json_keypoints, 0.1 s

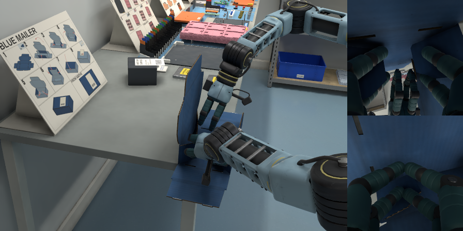R 516 -84 43, 28 27 -92, 3 96 29, 0, tips 19 -7 130, 19 6 129, -19 4 128, -19 -8 132. L 497 54 37, 26 -74 -62, 96 14 23, 39, tips 19 27 131, 19 -28 131, -19 -28 131, -19 28 131. Base. Camera 401 902 592, 19 -86 -47, -97 -24 4
{"right": {"points": [482.1, -117.2, 153.5, 515.6, -94.0, 40.2, 516.2, -74.9, 46.0], "thumb": [19.2, -7.1, 130.4], "index": [18.6, 6.4, 129.3], "middle": [-18.6, 3.9, 127.7], "ring": [-18.6, -8.4, 132.1]}, "left": {"points": [465.7, 142.9, 111.1, 525.5, 58.4, 43.5, 468.3, 49.8, 29.8], "thumb": [18.9, 27.4, 131.2], "index": [18.6, -28.2, 130.9], "middle": [-18.6, -28.0, 130.8], "ring": [-18.6, 27.9, 131.0]}, "base": [0.0, 0.0, 0.000]}

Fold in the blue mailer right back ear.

{"right": {"points": [483.8, -115.5, 153.1, 517.8, -92.7, 39.9, 518.3, -73.6, 45.6], "thumb": [19.1, -5.0, 129.6], "index": [18.6, 4.9, 128.5], "middle": [-18.6, 3.3, 127.6], "ring": [-18.6, -3.2, 129.7]}, "left": {"points": [466.9, 145.3, 105.8, 535.4, 62.1, 40.0, 459.2, 51.0, 22.2], "thumb": [18.4, 32.7, 132.1], "index": [18.6, -41.7, 131.8], "middle": [-18.6, -27.7, 130.7], "ring": [-18.6, 28.8, 131.0]}, "base": [-0.1, 0.0, 0.000]}
